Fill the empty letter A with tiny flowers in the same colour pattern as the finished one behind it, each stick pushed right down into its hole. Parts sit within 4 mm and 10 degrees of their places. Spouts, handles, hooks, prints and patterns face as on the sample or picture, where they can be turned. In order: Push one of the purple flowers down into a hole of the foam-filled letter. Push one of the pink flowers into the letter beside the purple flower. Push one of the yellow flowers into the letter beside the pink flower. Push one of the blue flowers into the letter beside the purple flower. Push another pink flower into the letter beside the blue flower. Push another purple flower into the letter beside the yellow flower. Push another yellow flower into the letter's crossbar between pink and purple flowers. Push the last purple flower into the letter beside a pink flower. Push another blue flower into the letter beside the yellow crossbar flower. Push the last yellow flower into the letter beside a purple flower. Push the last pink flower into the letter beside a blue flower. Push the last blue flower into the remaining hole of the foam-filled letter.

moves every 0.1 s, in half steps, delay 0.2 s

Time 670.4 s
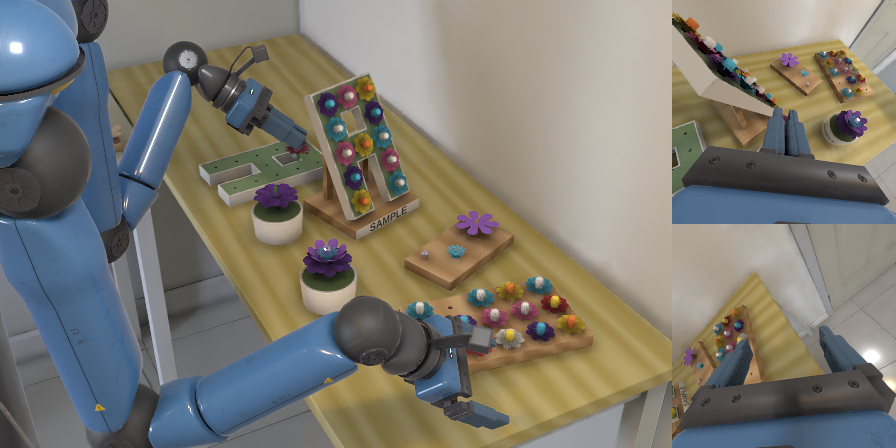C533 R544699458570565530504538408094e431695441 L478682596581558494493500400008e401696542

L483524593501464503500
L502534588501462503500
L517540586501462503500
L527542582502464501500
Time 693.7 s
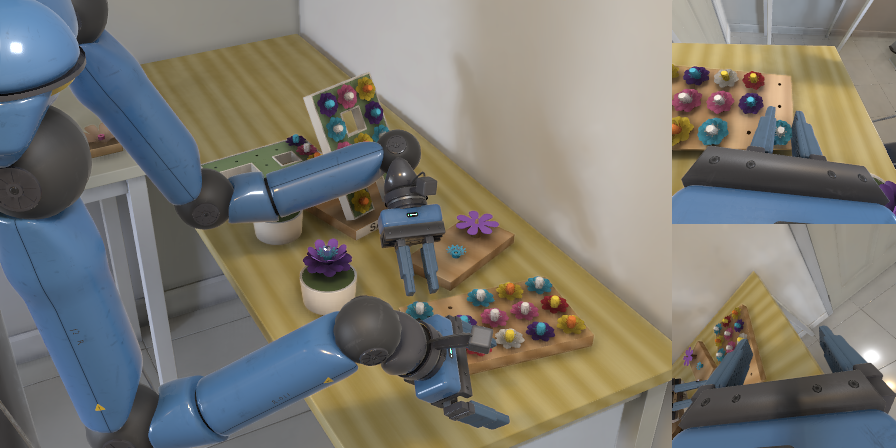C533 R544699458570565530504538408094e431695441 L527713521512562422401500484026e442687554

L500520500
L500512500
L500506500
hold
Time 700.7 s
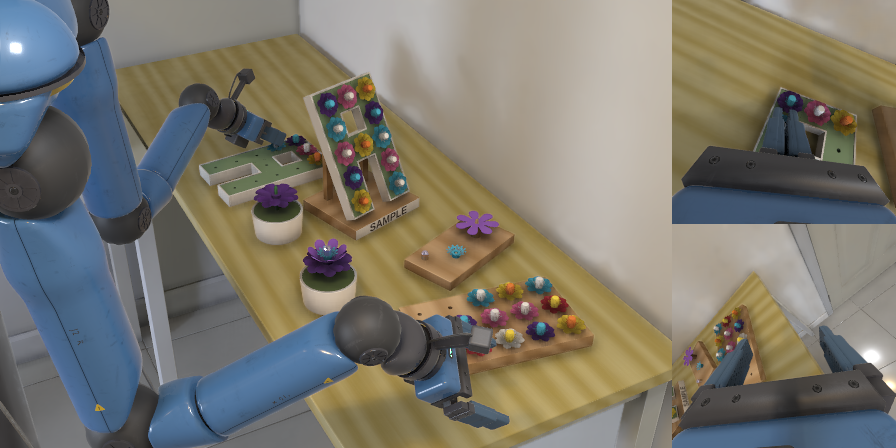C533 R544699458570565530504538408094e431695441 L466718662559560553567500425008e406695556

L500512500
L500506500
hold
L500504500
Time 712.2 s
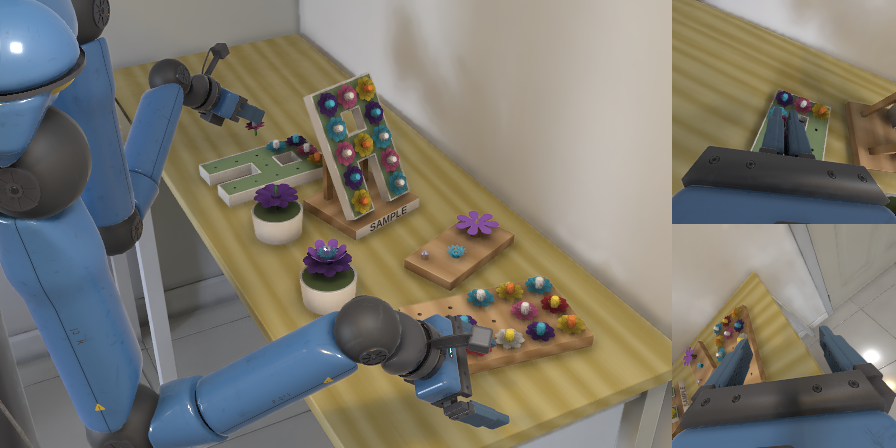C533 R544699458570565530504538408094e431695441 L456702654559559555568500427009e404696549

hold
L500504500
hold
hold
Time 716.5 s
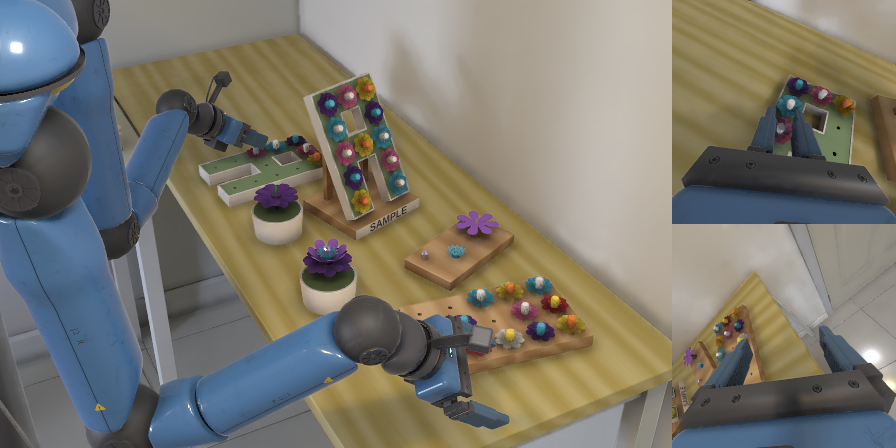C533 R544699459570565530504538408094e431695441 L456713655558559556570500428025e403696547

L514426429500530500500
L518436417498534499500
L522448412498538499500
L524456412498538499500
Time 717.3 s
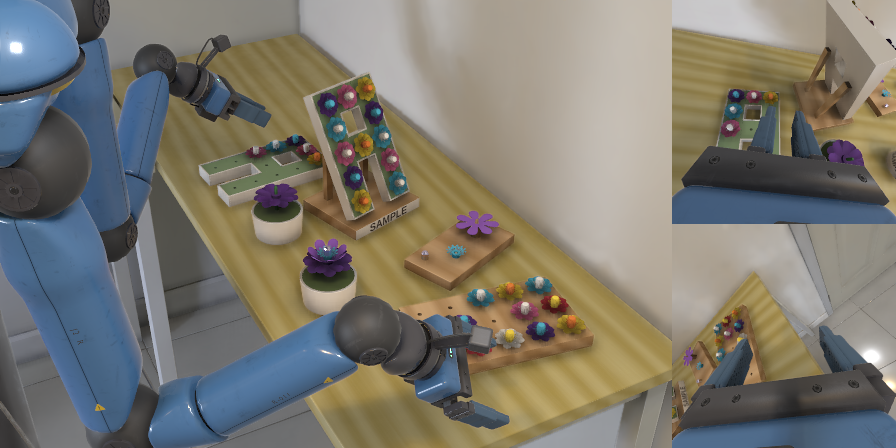C533 R544699458570565530504538408094e431695441 L464687623577559524531500405025e403696543

L553486403498538499500
L557490404498536499500
L563496405498530499500
L565502406498526499500
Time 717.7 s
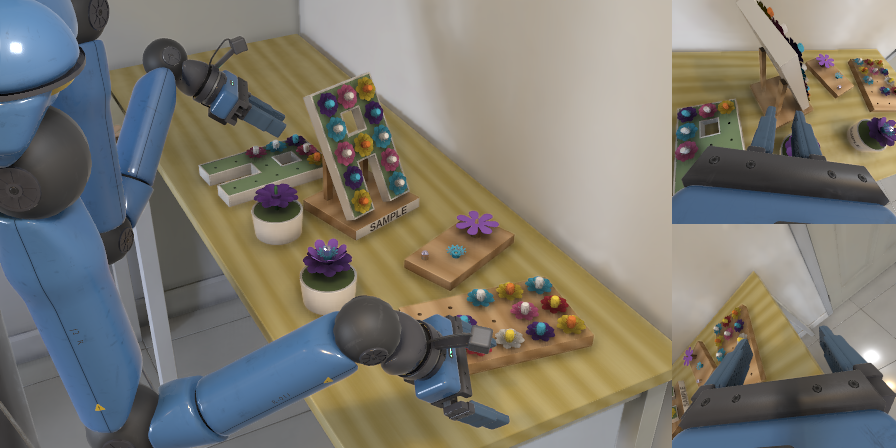C533 R544699458570565530504538408094e431695441 L474683602581559502503500400025e401696542

L566506409498524499500
L566512412498520499500
L567516415500516500500
L569518416500514500500
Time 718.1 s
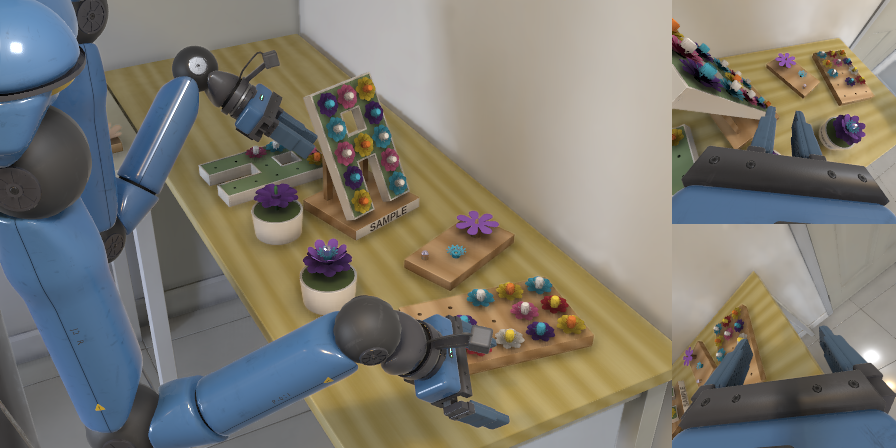C533 R544699458570565530504538408094e431695441 L489683582580559487484499401025e398696542

L571520417498510499500
L569522418501508498500
L569522418501508498500
L569522418500508500500
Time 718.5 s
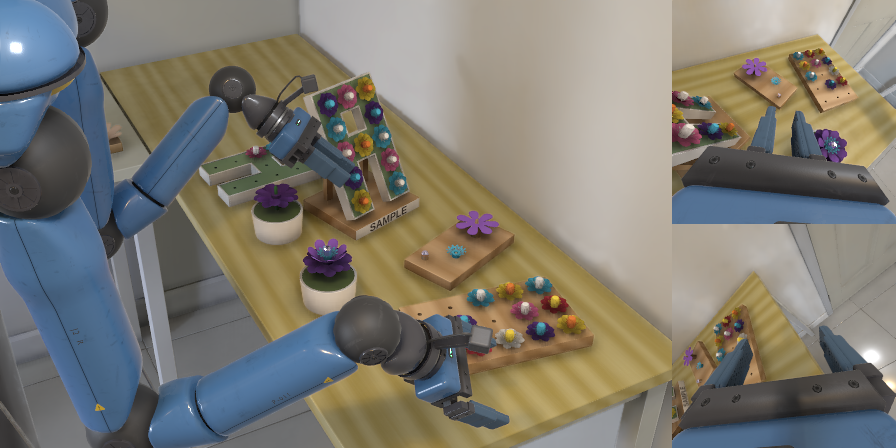C533 R544699458570565530504538408094e431695441 L504688563578559479475499403025e399696545

L571524417500508500500
L569524418500508500500
L569522418500508500500
L569524418500506500500
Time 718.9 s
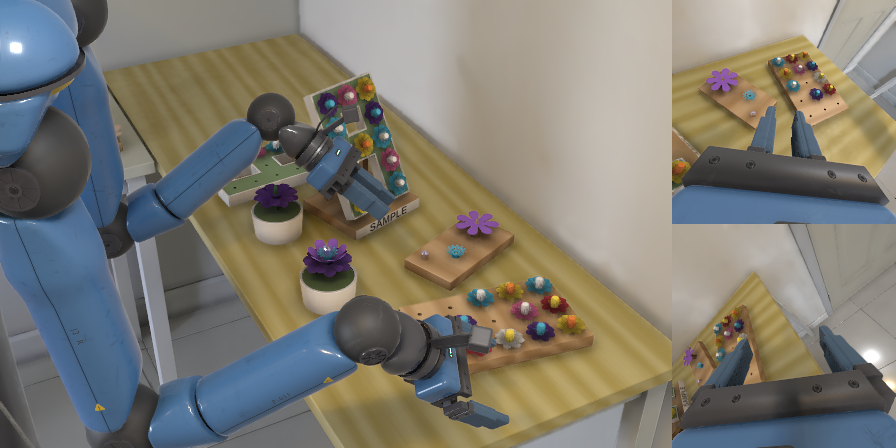C533 R544699458570565530504538408094e431695441 L519693545576560475469500405025e407696548

L567526419500506500500
L564528420500508500500
L557532427500506500500
L550534439500506500500
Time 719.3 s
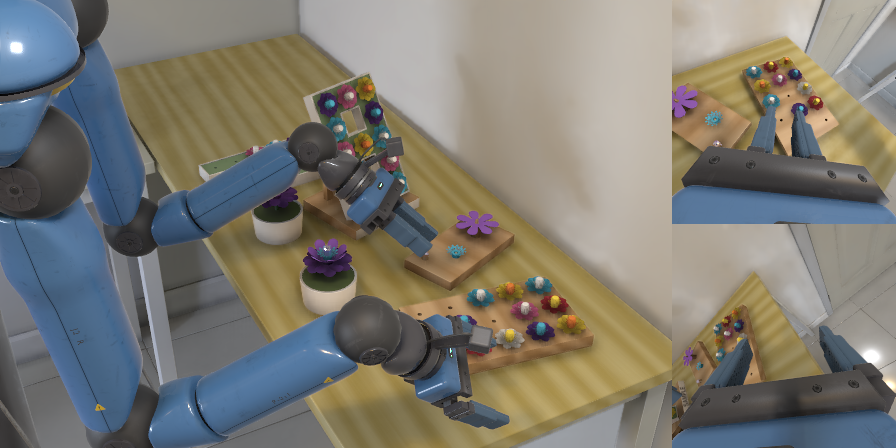C533 R544699458570565530504538408094e431695441 L534698528575560472465500406025e419695547

L536536454
L523536470
L513532482500502500500
L505522492
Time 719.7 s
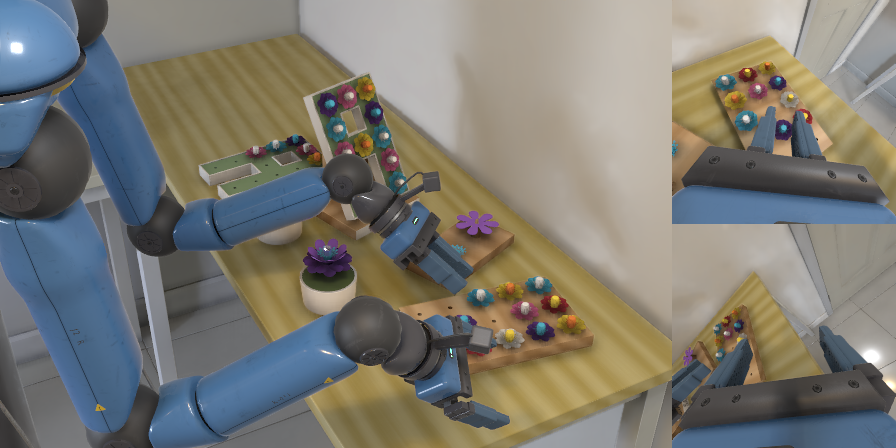C533 R544699458570565530504538408094e431695441 L544706516574560469461500408025e425693544

L501512498
hold
hold
L500502500
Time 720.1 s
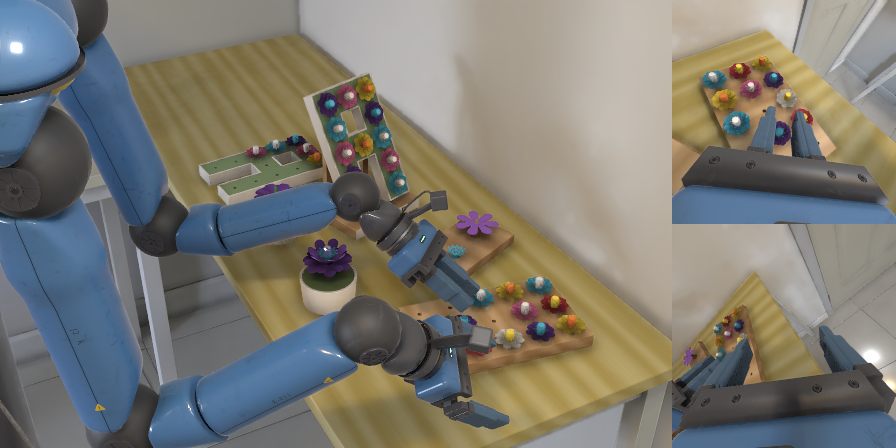C533 R544699458570565530504538408094e431695441 L545710514573560468461500408025e425693544

L500514500
L501526498
L501530498
L500528500
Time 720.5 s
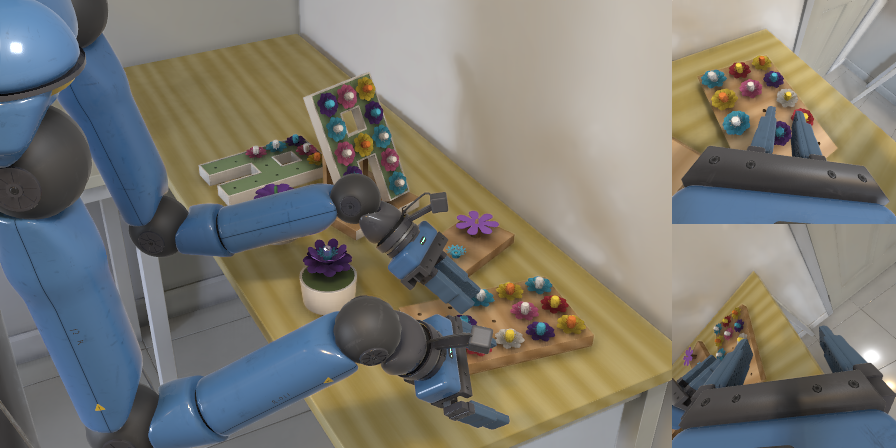C533 R544699458570565530504538408094e431695441 L545712514573560468461500408025e425693544

L500520500
L500514500
hold
hold
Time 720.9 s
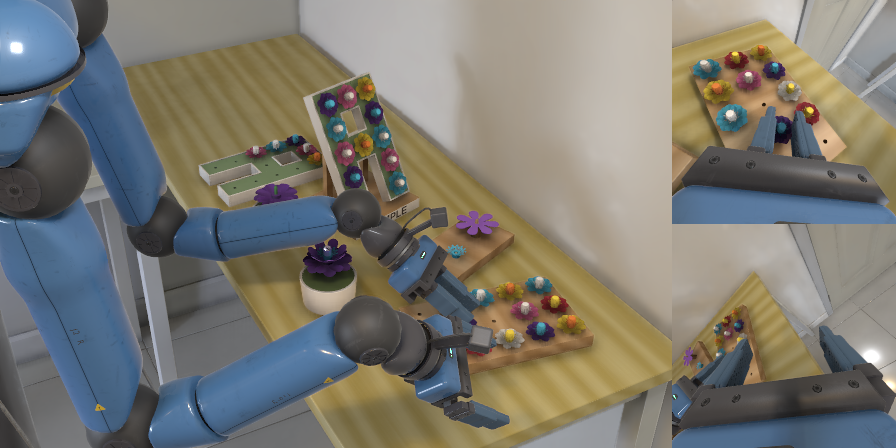C533 R544699458570565530504538408094e431695441 L546718514573560468461500408025e424693544

L497500501500500500484
hold
L500500500
hold
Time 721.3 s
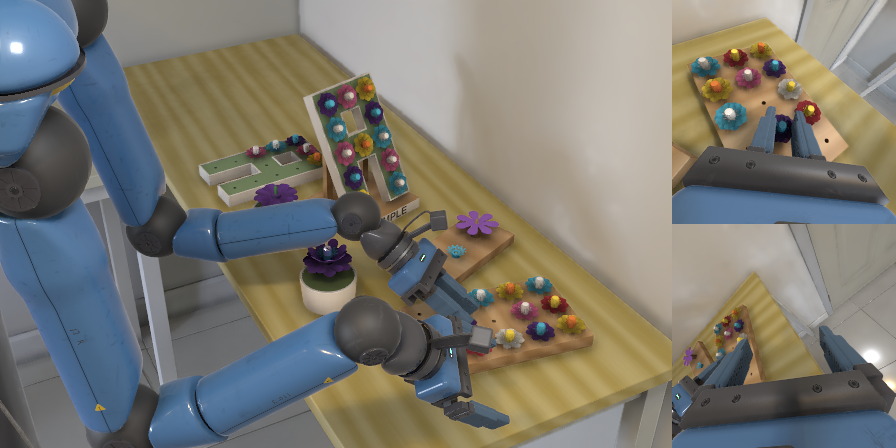C533 R544699458570565530504538408094e431695441 L545718514573560468461500408025e424693544

hold
hold
L500498500
L500494500
L500486500
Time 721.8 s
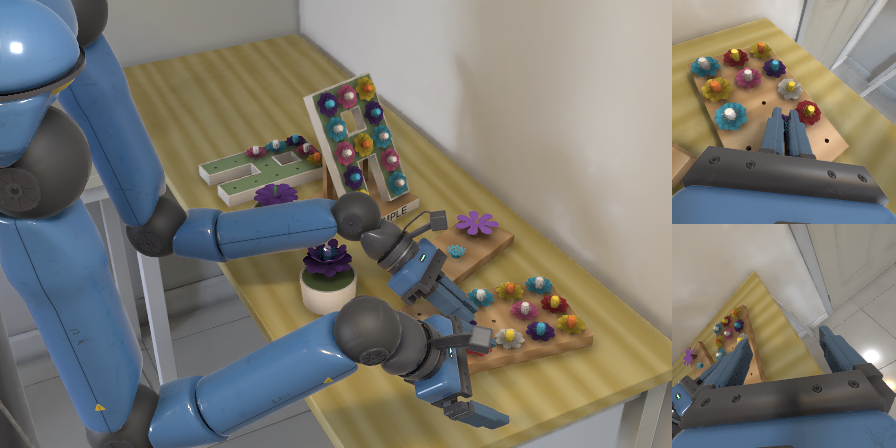C533 R544699458570565530504538408094e431695441 L545718514573560468461500408010e424693544

L500474500
L499464502
L493452507
L486440515500498500500
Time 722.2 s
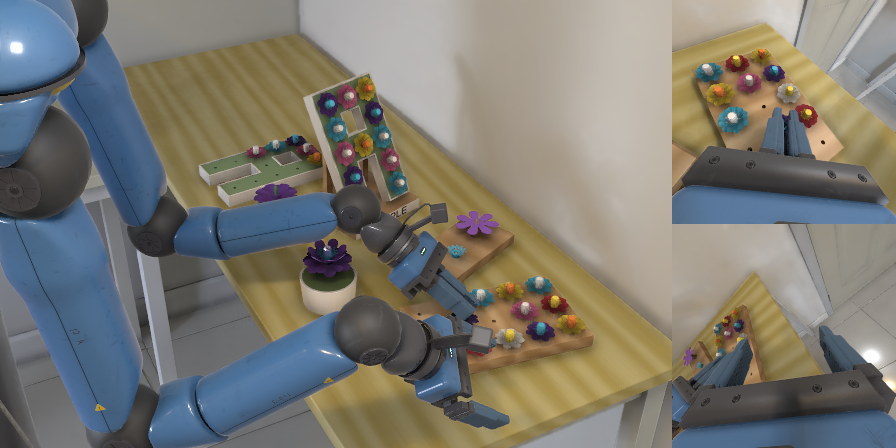C533 R544699458570565530504538408094e431695441 L545713514573560468461500408009e425693544

L473440533500496500500
L456446553499496497500
L443454568499496497500
L436464576500494500500
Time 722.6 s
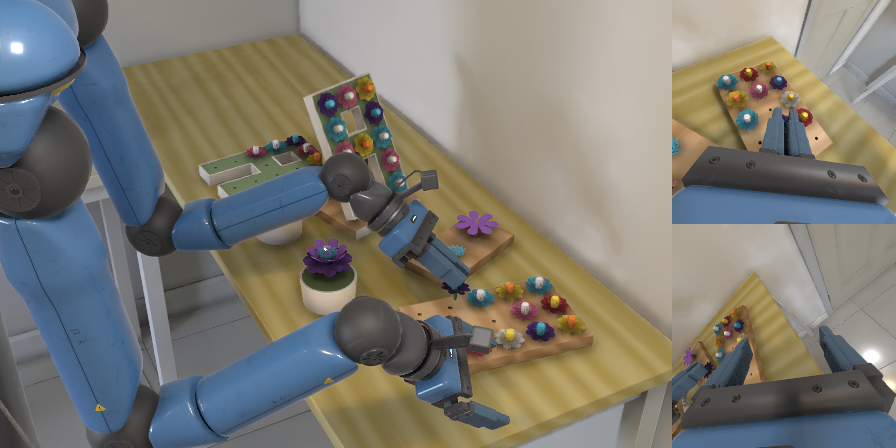C533 R544699458570565530504538408094e431695441 L539700521575560470463500407009e421694546

L434472579500494500500
L433476581500494500500
L432480583500494500500
L432482583498494499500
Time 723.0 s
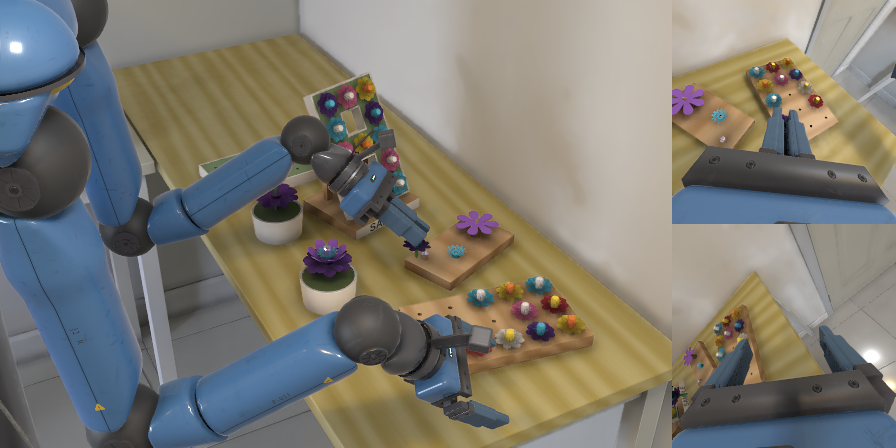C533 R544699458570565530504538408094e431695441 L524693539576559473467500406009e409696548

L432482583498494499500
L432482583500494500500
L432482583500494500500
L434484584499492502500
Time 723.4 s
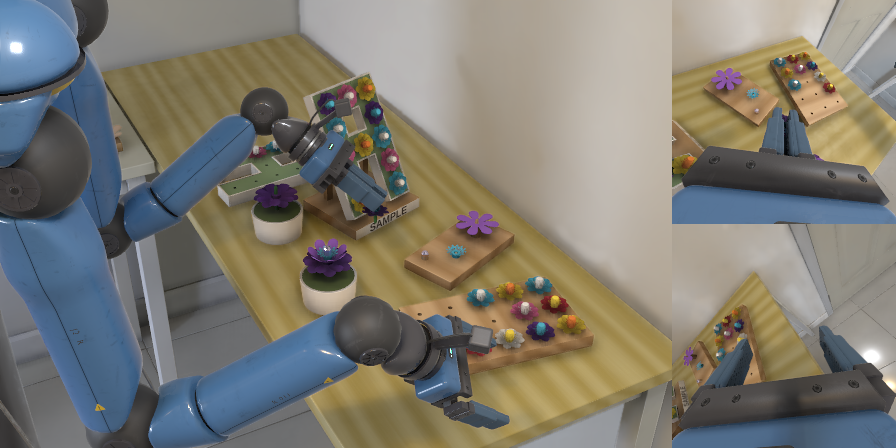C533 R544699458570565530504538408094e431695441 L509689557577559476471499404009e400696546

L434484584499490502500
L432484583500488500500
L431486584502486501500
L432486587502482501500
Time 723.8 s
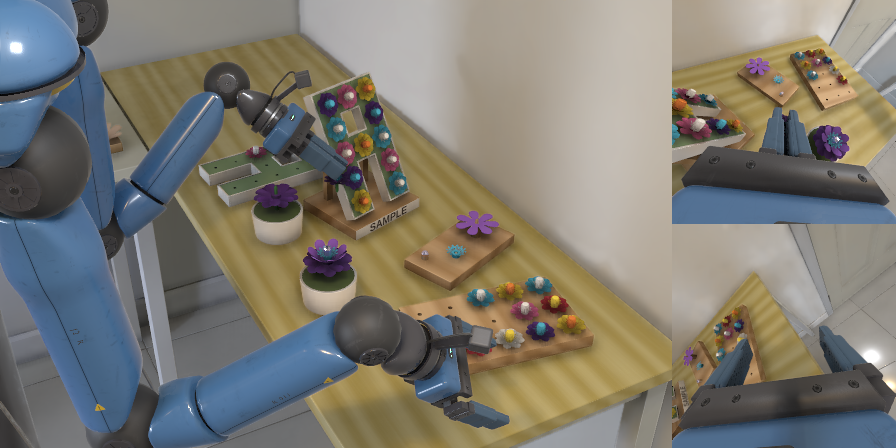C533 R544699458570565530504538408094e431695441 L494685575579559481478499402009e398696543

L432488590500478500500
L436494592500474500500
L446502594500468500500
L460510595500464500500
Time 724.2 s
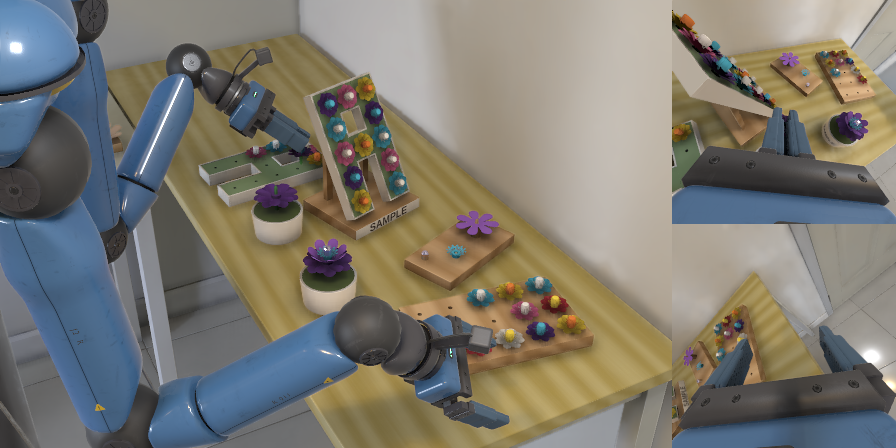C533 R544699458570565530504538408094e431695441 L479682595581559494494499400009e401696542

L476522591501462503500
L491532586501462503500
L506540581502462501500
L515546575502464501500
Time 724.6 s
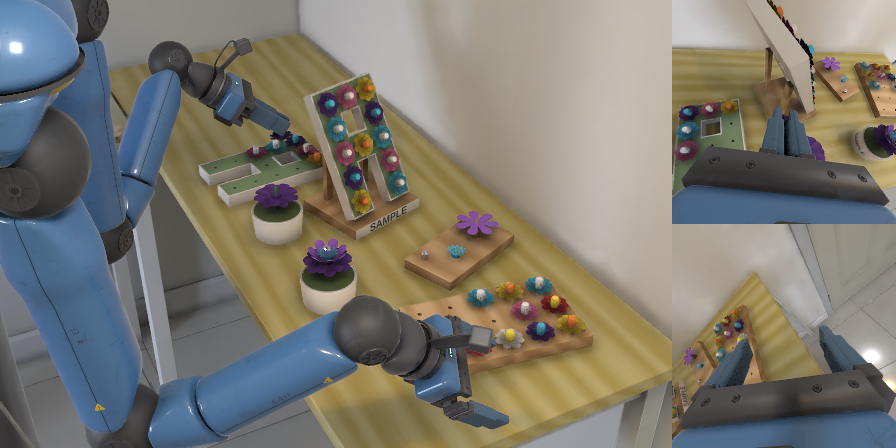C533 R544699458570565530504538408094e431695441 L473687614579559516521499402009e402696543

L519546564502468501500
L523542554502470501500
L520536543502476501500
L517530534500482500500
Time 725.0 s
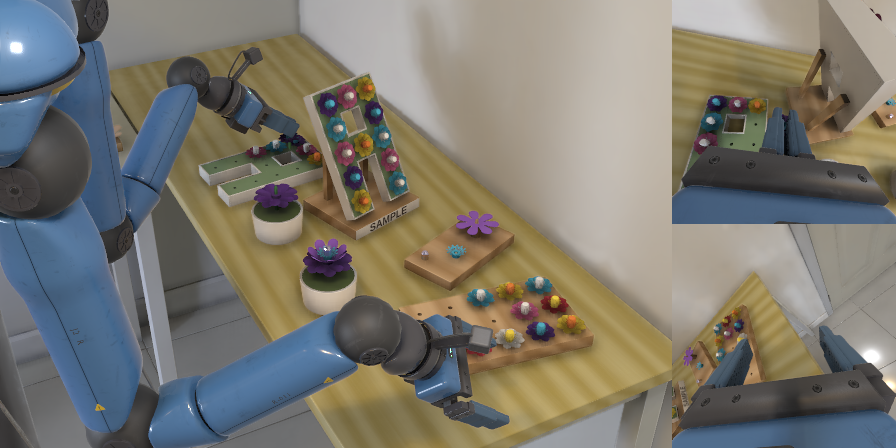C533 R544699458570565530504538408094e431695441 L477696629572560535544500410009e402696544

L512522522500488500500
L509512512500492500500
L504506505
hold
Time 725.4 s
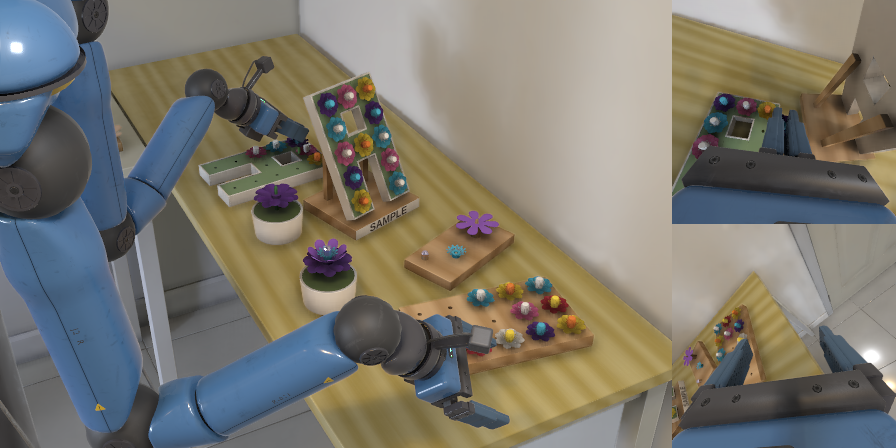C533 R544699458570565530504538408094e431695441 L480701634568560542553500415009e402696545

hold
hold
L493504519
L487512537
L490524536
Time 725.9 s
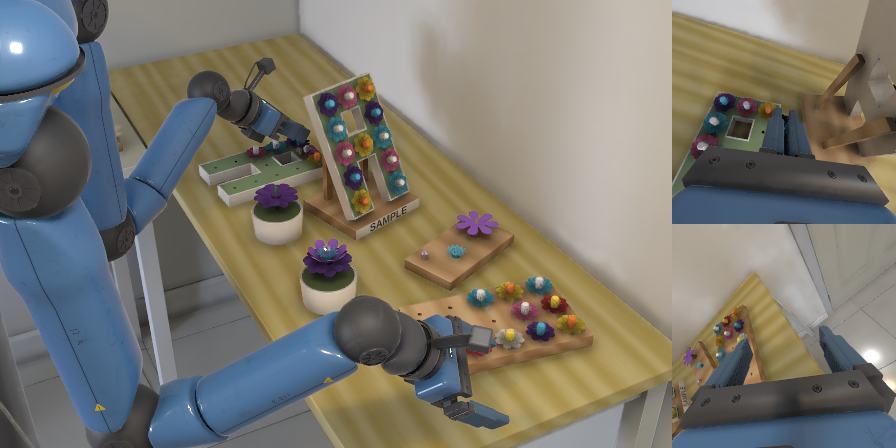C533 R544699458570565530504538408094e431695441 L480702634568560542553500415009e403696546

L493534526
L495538511
L497538501
L499534497
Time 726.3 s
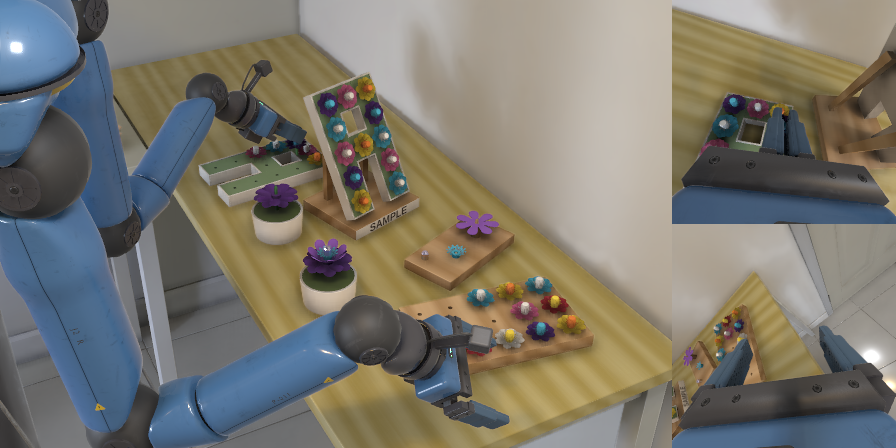C533 R544699459570565530504538408094e431695441 L477708642568560542553500415009e404696548

L500528500
L500526500
L500526500
L500526500
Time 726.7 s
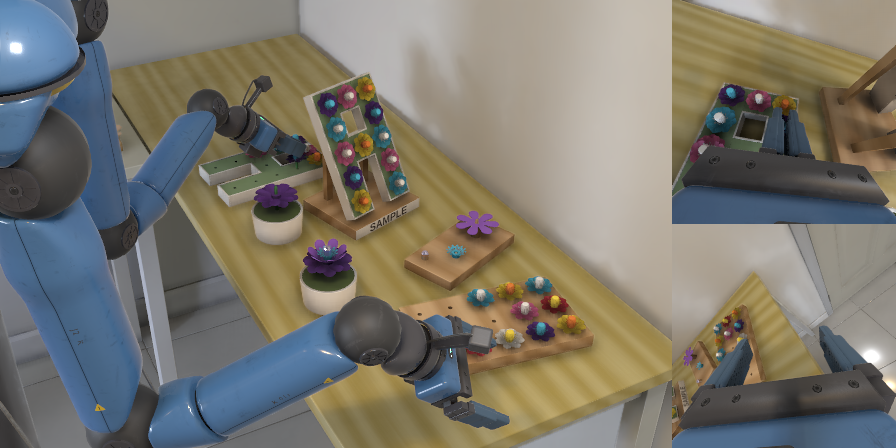C533 R544699458570565530504538408094e431695441 L477715641568560543553500415009e403696546

L500520500
L498516499
L498518499
L499510502498500503500
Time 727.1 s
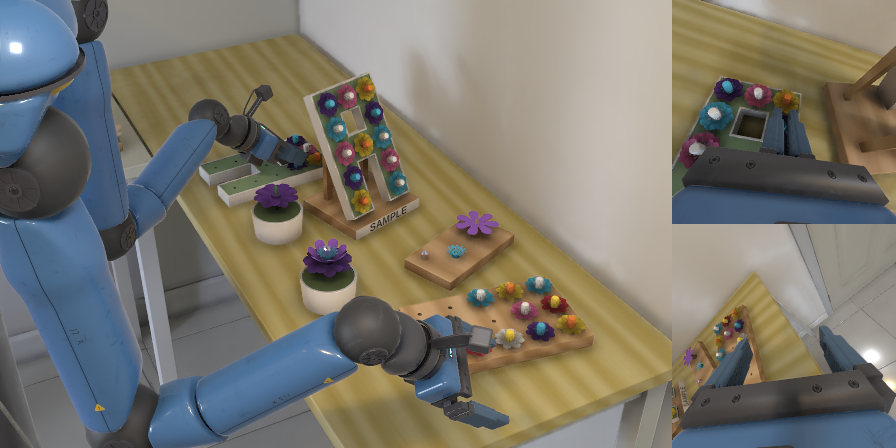C533 R544699458570565530504538408094e431695441 L478718641568559543553500415009e403696545

L499502502
L499500502
hold
hold
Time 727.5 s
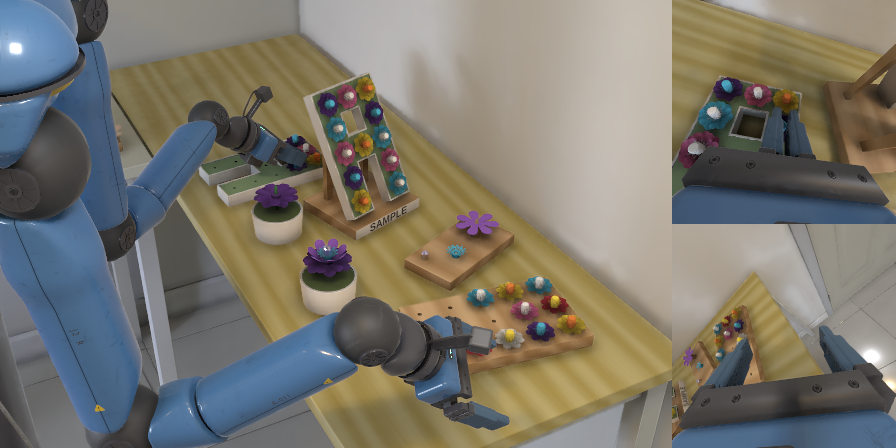C533 R544699458570565530504538408094e431695441 L477718641568559543553500415010e403696545

hold
L500500500500500500500
hold
hold
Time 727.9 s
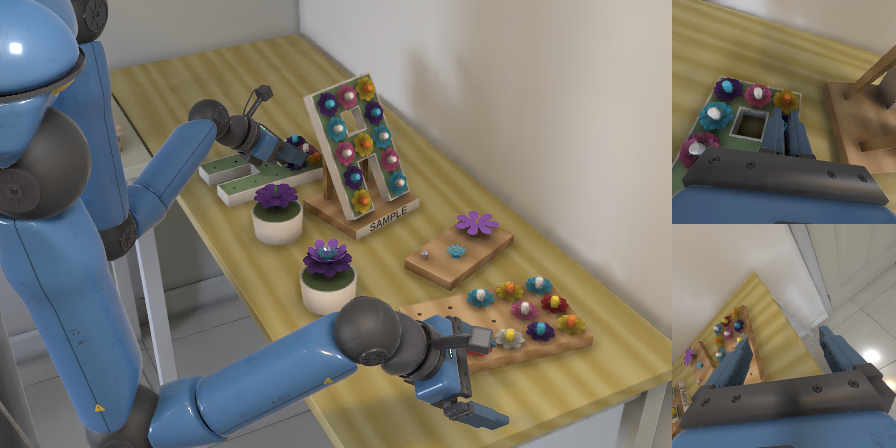C533 R544699458570565530504538408094e431695441 L477718641568559543553500415010e403696545

hold
L500500500
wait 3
L500500500500500500516
hold
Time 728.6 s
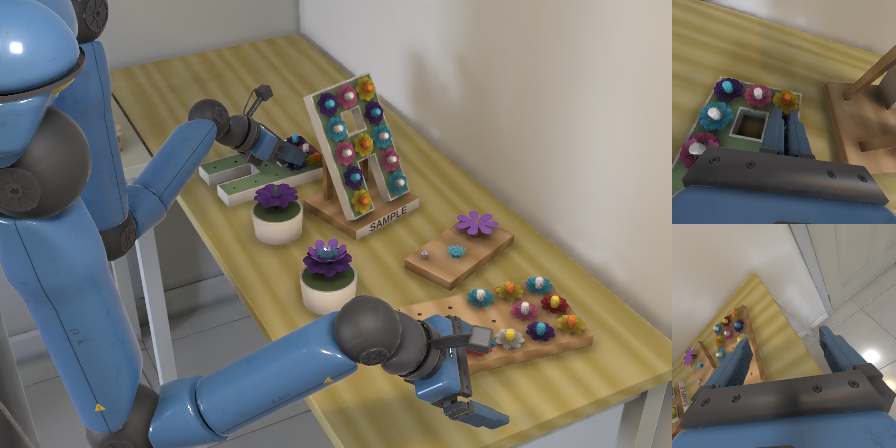C533 R544699458570565530504538408094e431695441 L477718641568559543553500415009e403696545

hold
hold
hold
L500494500
L499484502499500502500
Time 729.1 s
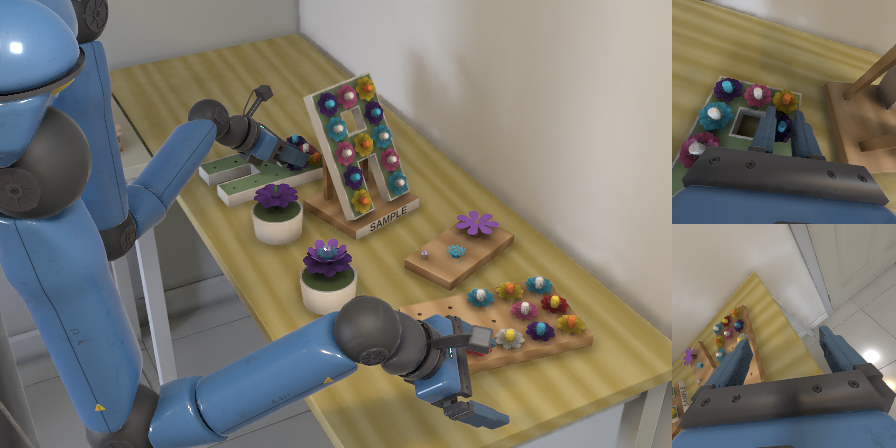C533 R544699458570565530504538408094e431695441 L477718641568559543553500415025e403696545

L497464498499502502500
L495444490500504500500
L490430475500510500500
L484420457500518500500
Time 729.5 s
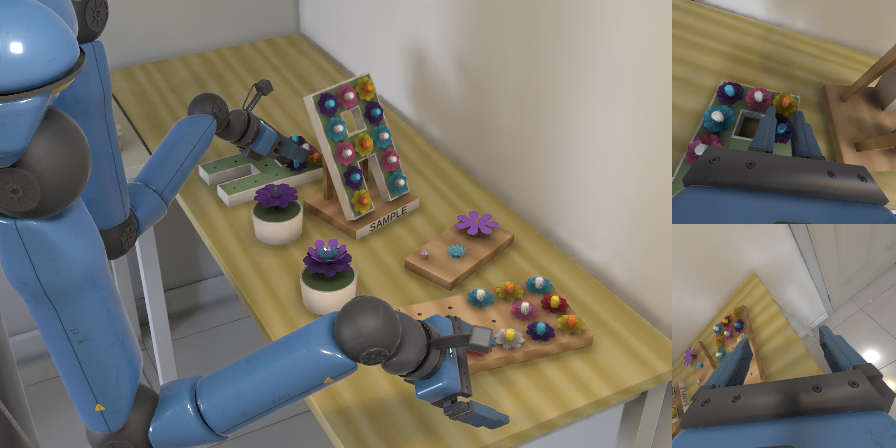C533 R544699459570565530504538408094e431695441 L477712641568560542552500415025e403696546

L479420440501526498500
L478426425499532497500
L483436414498534499500
L490446409498536499500
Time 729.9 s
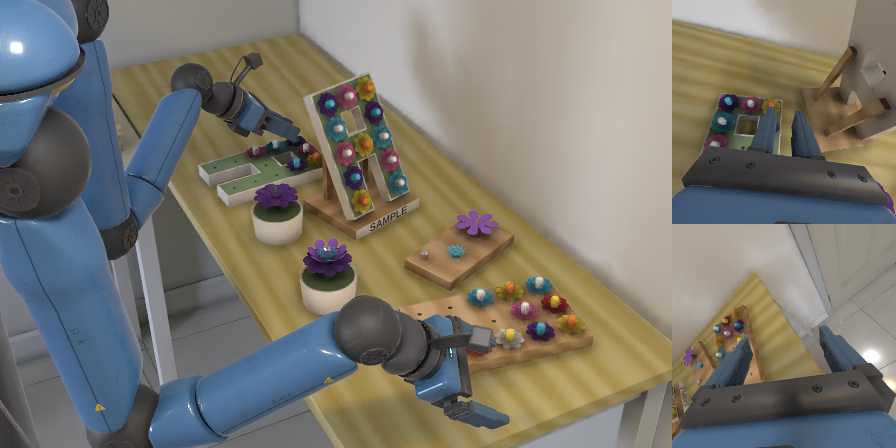C533 R544699458570565530504538408094e431695441 L473695630574559531539500408025e403696545

L505458404498538499500
L519468401498538499500
L536480400498536499500
L553490403499534497500
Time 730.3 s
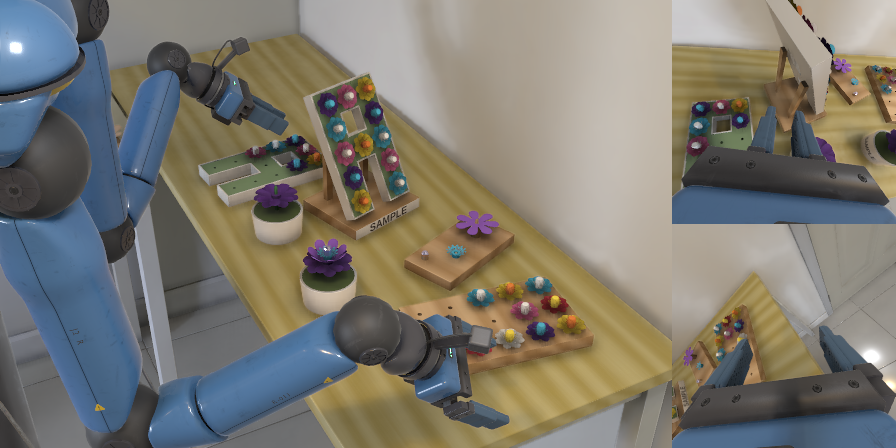C533 R544699458570565530504538408094e431695441 L472684609580559510513499401025e402696543

L563498410499530497500
L571506417500524500500
L578512424500520500500
L584514430498516499500
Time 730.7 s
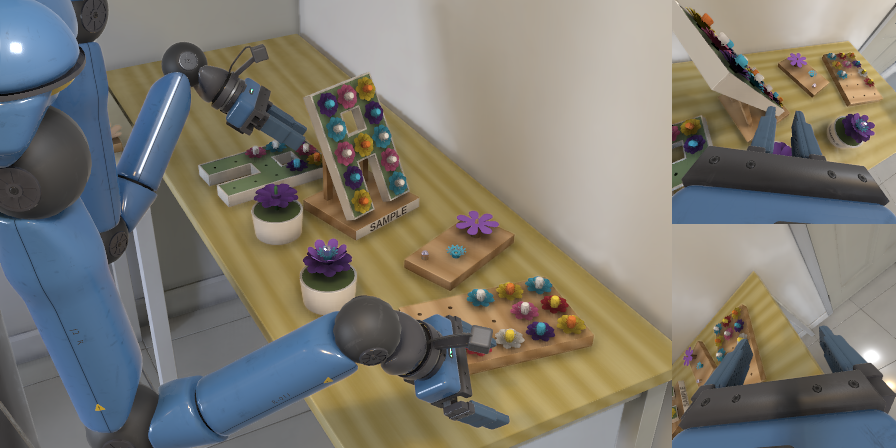C533 R544699458570565530504538408094e431695441 L484683589580559491489499401025e400696542

L585516435498512499500
L588516437501512498500
L589518440501510498500
L588520442499508497500
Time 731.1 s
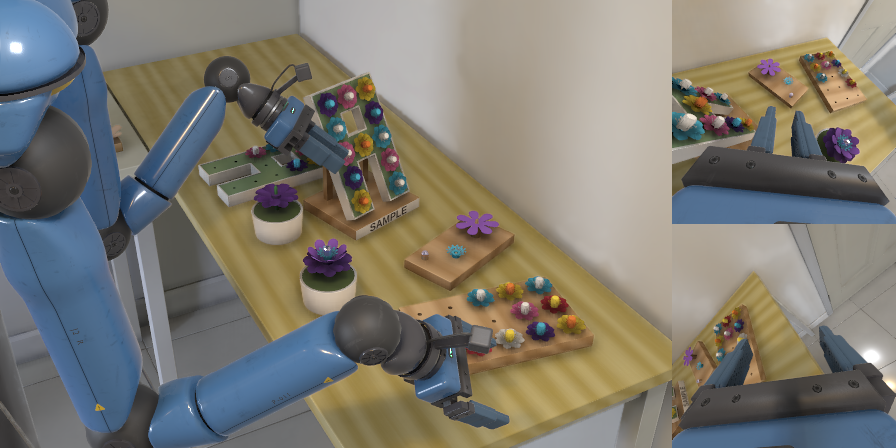C533 R544699458570565530504538408094e431695441 L503686573579559482478499402025e403696547

L590520443498506499500
L591520444500506500500
L592520446501506498500
L590520445501506498500
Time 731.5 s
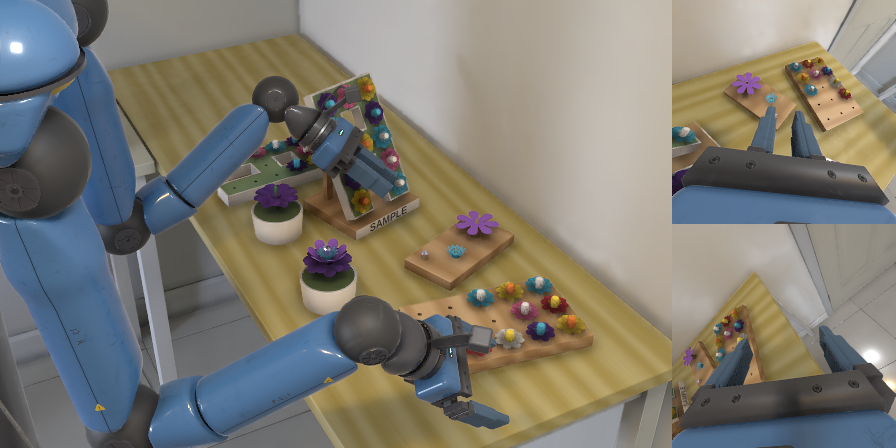C533 R544699458570565530504538408094e431695441 L522690561578559477472499404025e413695551

L590522445500506500500
L590524445500506500500
L588524446500506500500
L585528447500506500500
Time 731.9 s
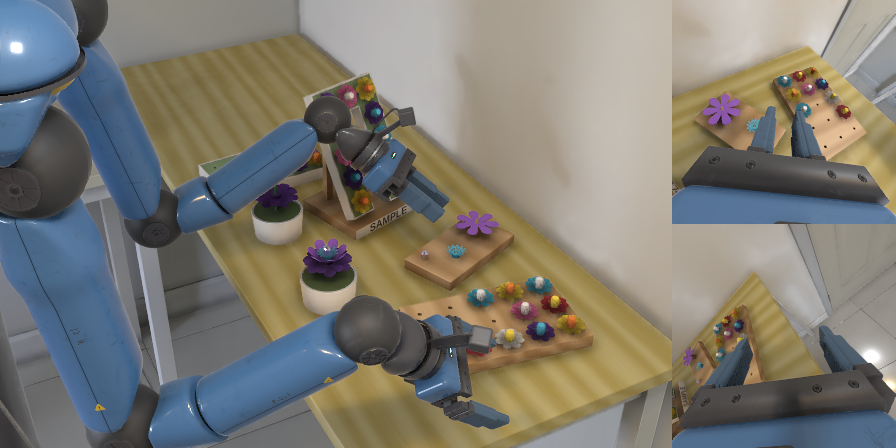C533 R544699458570565530504538408094e431695441 L542695549576559474467500405025e427693551

L577532451498506499500
L563534459499504497500
L547536470501504498500
L530536481
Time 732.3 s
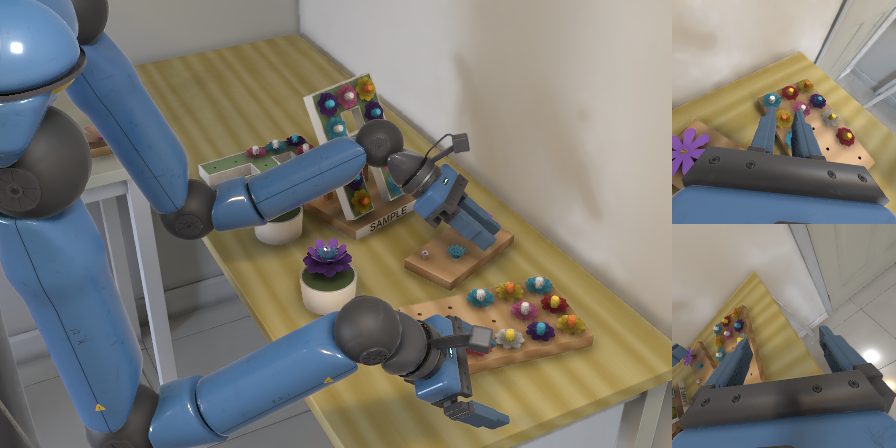C533 R544699458570565530504538408094e431695441 L560702538575559470463500407025e440688550

L516530489
L508522495
L501512498
hold
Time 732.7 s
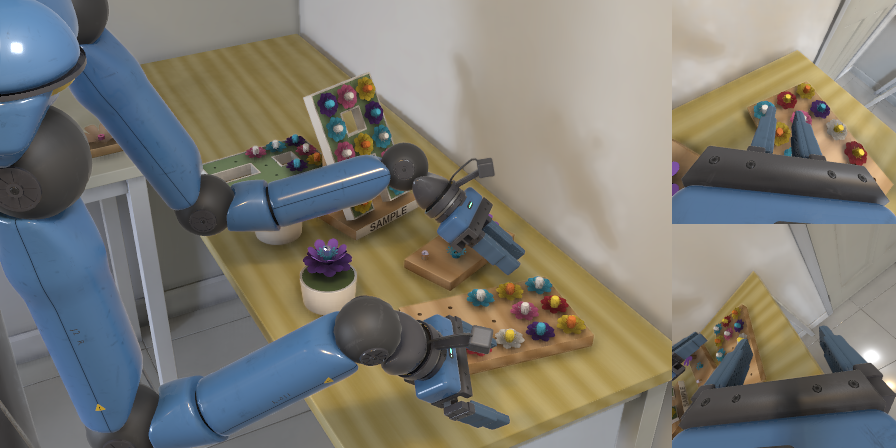C533 R544699458570565530504538408094e431695441 L566709534575559469462500408025e443687549

hold
L502502501
L502514501
L502524501
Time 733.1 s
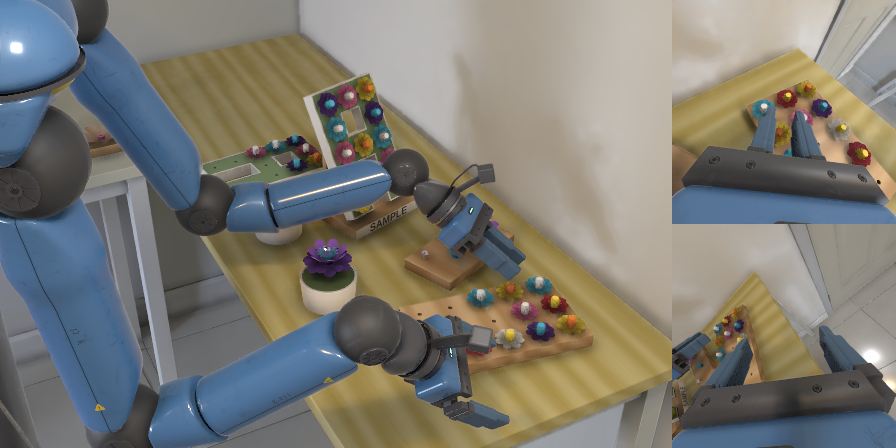C533 R544699458570565530504538408094e431695441 L566710534575558469462500408025e443687549

L499530502
L499528502
L500522500
L500512500
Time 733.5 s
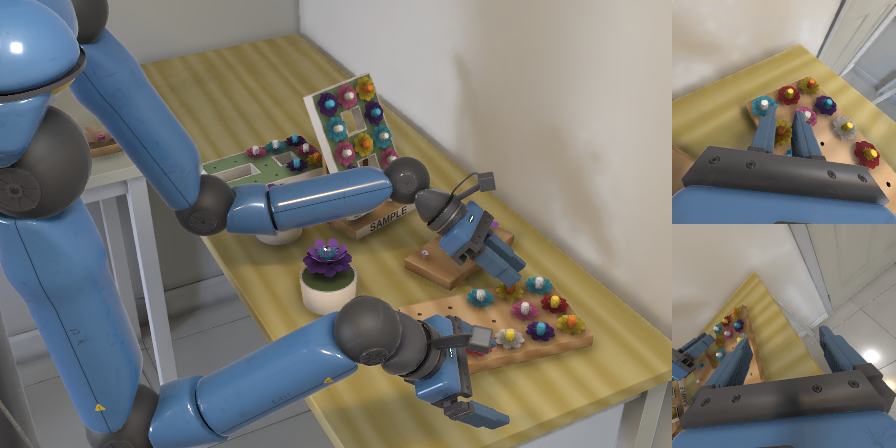C533 R544699458570565530504538408094e431695441 L566716534575559469462500408025e443687549

hold
hold
L500500500500500500484
hold
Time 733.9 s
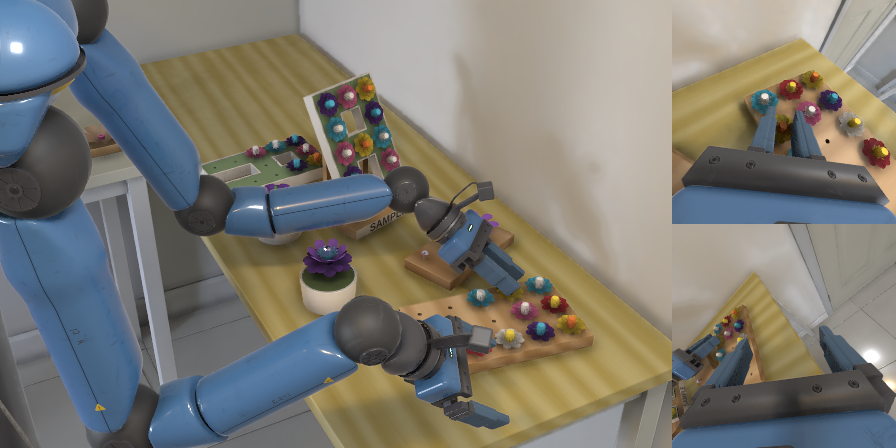C533 R544699458570565530504538408094e431695441 L567718534575558469462500408025e443687549

hold
hold
L500498500
L500494500
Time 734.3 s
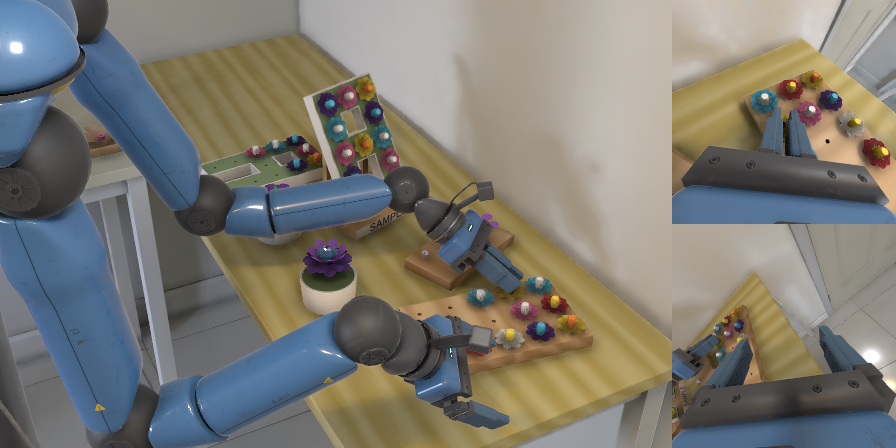C533 R544699458570565530504538408094e431695441 L567718534575558469462500408010e443687549

L500486500
L498474499
L498464499
L492450505
L484442511
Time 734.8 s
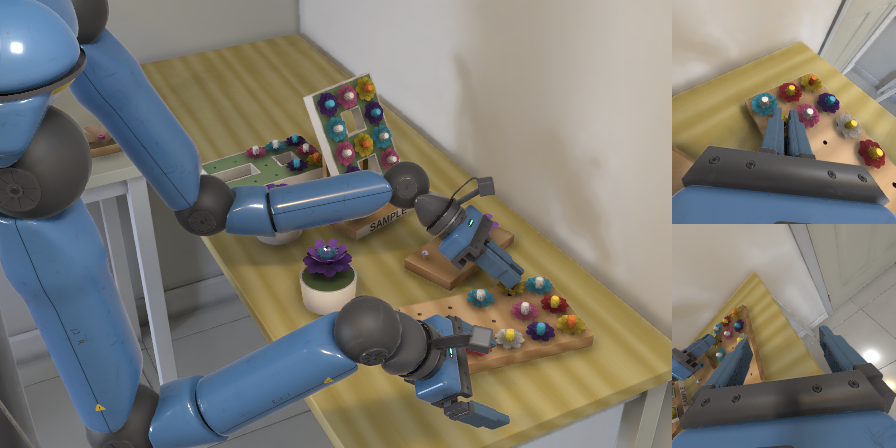C533 R544699458570565530504538408094e431695441 L566714534575559469462500408009e443687549

L462440523500498500500
L441444534500496500500
L425454545500494500500
L415464553500492500500
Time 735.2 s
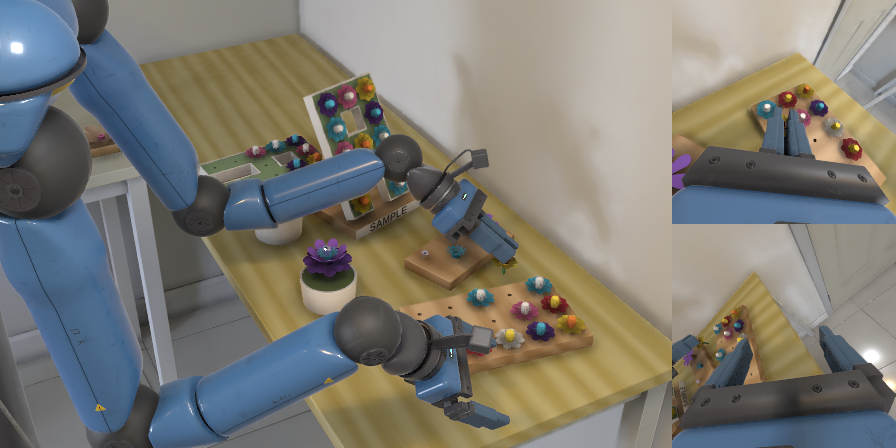C533 R544699458570565530504538408094e431695441 L560701538575559470463500407009e438689550

L410474555500492500500
L408480554500492500500
L408482554498492499500
L408484554499492502500
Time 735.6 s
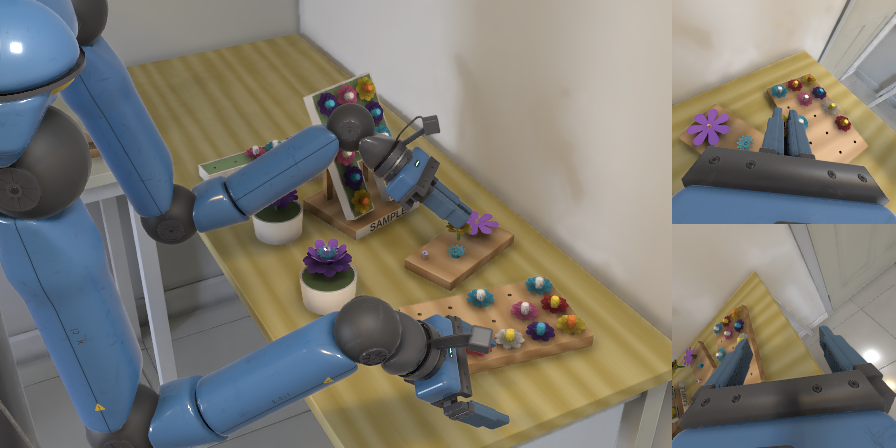C533 R544699458570565530504538408094e431695441 L541694549577558475468501405009e423694551

L407486555499492502500
L407486555500492500500
L409484556500492500500
L409484559500490500500
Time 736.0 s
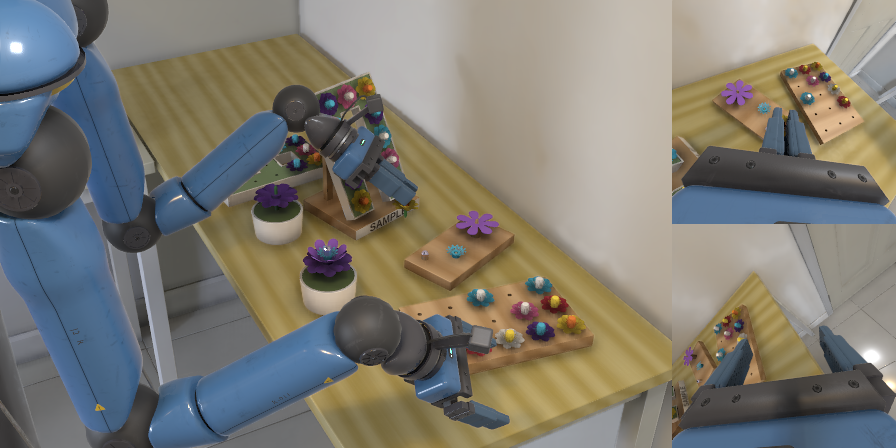C533 R544699458570565530504538408094e431695441 L520690561578558479474500403009e408696549

L413484561499490502500
L413482564501492503500
L417482569501492503500
L421484574499490502500
